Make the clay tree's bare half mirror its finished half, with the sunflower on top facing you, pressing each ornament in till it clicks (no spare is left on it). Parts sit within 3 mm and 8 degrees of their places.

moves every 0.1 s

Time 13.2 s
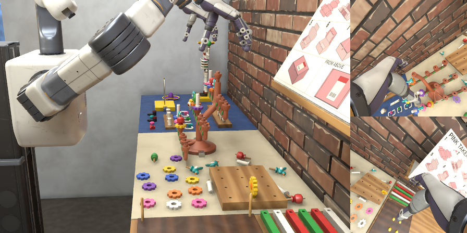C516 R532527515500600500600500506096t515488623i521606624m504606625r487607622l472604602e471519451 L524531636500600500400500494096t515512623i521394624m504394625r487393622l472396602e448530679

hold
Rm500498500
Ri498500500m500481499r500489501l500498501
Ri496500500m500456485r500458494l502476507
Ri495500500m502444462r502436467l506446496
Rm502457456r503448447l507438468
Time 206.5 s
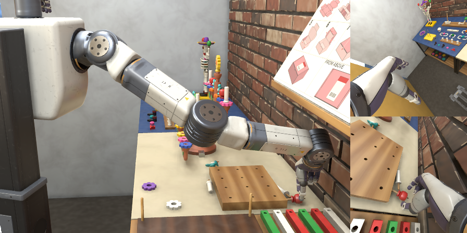C516 R597641525498600500519500598026t515518624i515575625m507544574r490540566l479539560e519574491 L359503674500600500473500404096t515512623i521394624m504394625r487393622l472396602e293502616

R500511500
R500507500
hold
hold
hold
R500501500t500505500i500495500
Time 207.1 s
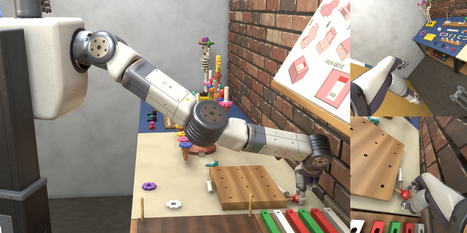C516 R597645525498600500519500598026t515518624i515575625m507544574r490540566l479539560e519574493 L359503674500600500473500404096t515512623i521394624m504394625r487393622l472396602e293502616

hold
R500501500i500494500
Rt500504500i500494500
Rt500504500i500494500
Rt500504500i500494500
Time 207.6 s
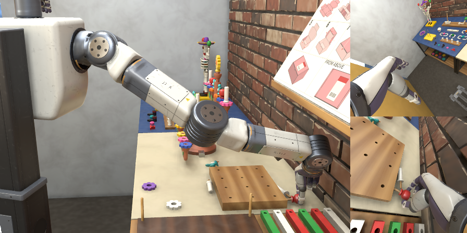C516 R597645525498600500519500598017t515524624i515568626m507544574r490540566l479539560e519574493 L359503674500600500473500404096t515512623i521394624m504394625r487393622l472396602e293502616

Rt499500500i500498500
Rt500505499i501493498r500500499l500500499
R500498500t501511497i502488496m500500497r500500497l501500498
R500494500t502516496i503485495l501500497
R496487501t501516496i502486496m500500497r500500497
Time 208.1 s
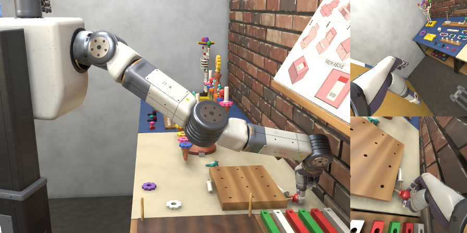C516 R597644525498600500519500598014t515525624i515565625m507544572r490540564l479539558e519574493 L359503674500600500473500404096t515512623i521394624m504394625r487393622l472396602e293502616

R490481504500498499500t501517496i502485496m500500497r500500497l501501497
R478477509500494496500m500500497r500500497
R467476516500489492500t504517495i503484495m500500497r500500497l500500498e473504460
R456477523499484487500m500500497r500500497l500500498e467506459
R451477529500481484500i502484495m500500497l500500498e466507465
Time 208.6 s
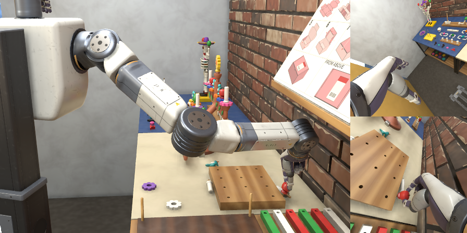C516 R588635529506600499510500600012t514527624i516565625m507544568r491540560l479539555e509576477 L360503673500600500473500404096t515512623i521394624m504394625r487393622l472396602e294503616

R447477534501480482500t502515496m500500497r500501497l500501498e466508472
R446478537503480482500e468508477
R446479539505481482500t500507499i501493498m500501498l500501499
R446480539506481482500r499501499l500501499
R449481537507483483500t498494504i499506504m499500510r499500509l500499508
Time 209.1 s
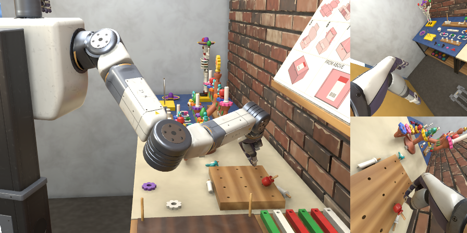C516 R561623549538592510474500597000t517540621i517551622m507544564r490541557l479541552e493580466 L359503674500600500473500404096t515512623i521394624m504394625r487393622l472396602e294502616

R466487525505489489500t498496503
R486495511t498498503i499503503
Rt499504501i500498501m500500503
Rt500505500i500495500
Rt501506499i501495499
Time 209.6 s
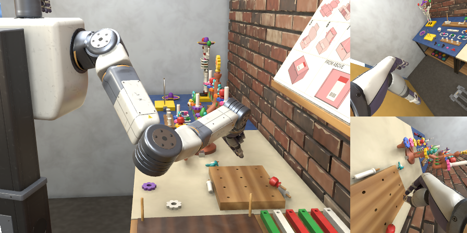C516 R553620555545587518465499594000t515539625i516554626m506544574r490541566l478539560e488582465 L360503673500600500473500404096t515512623i521394624m504394625r487393622l472396602e294502616

Rt501509497i501491497m500500499r500500499l501500499
Rt501514495i502486495m500500497r500500497l501500497
Rt502515494i503485494
Rt501506498i501494498m500500497r500500497l501500497
Rt501503499i501498499m500500497
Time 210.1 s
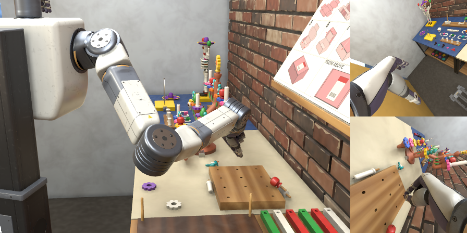C516 R553620555545587518465499594000t515542624i518551625m506544571r490540563l479539557e489582465 L359503674500600500473500404096t515512623i521394624m504394625r487393622l472396602e294502616

R503499501500501499500t500498500i499502500m500500499l500500499
R507497502499503499500t500487501i499513501m500500502r500500502l500500501
R514493503497507498500t500478500i498522500m500500504l500500503
R520489504495512496500t500479500i498521500m500500504l500500503
R523487503493517493500r500500502
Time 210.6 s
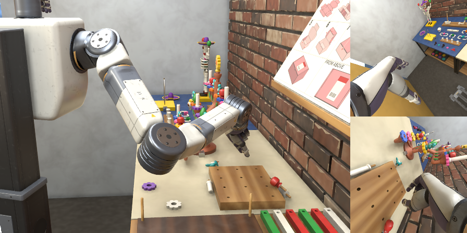C516 R558617556549587511473503596019t515523625i516571626m506544573r490540564l479539559e492581466 L359503673500600500473500404096t515512623i521394624m504394625r487393622l472396602e294502616

R522487502492520491500r500500502
R519492499491522489500 L499500500
R517498497492522487500
R516509493492522485500
R515517491493521483500t500501500
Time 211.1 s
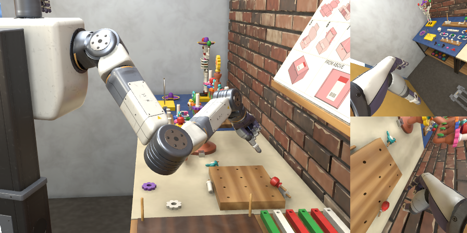C516 R568615554562576480510518598027t515517624i515576626m506544574r490540566l479539559e494585472 L359503674500600500473500404096t515512623i521394624m504394625r487393622l472396602e293502616

R514524490493521482500
R513529489494520481500
R511530488495518481500
R509528488496515483500
R506521491497511487500
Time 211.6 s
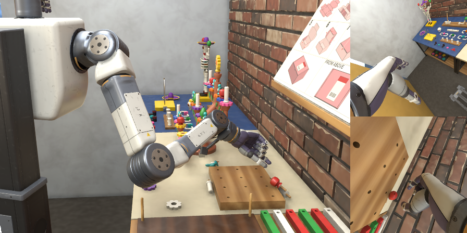C516 R574626547570553452546517587026t515518624i515576626m506544574r490540566l479539559e482600484 L359503674500600500473500404096t515512623i521394624m504394625r487393622l472396602e294502616

R504515494498507492500
R502507496499504496500
R501503497499502498500
hold
R500501500
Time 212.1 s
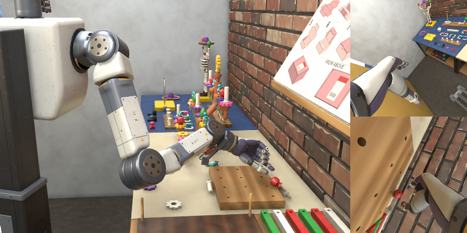C516 R575630545570546446553515583026t515518624i515576626m506544574r490540566l479539559e477604488 L359503673500600500473500404096t515512623i521394624m504394625r487393622l472396602e293502616

hold
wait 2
R501502499
R503505498500501499500
R505510496499501499500
R506513495499501499500
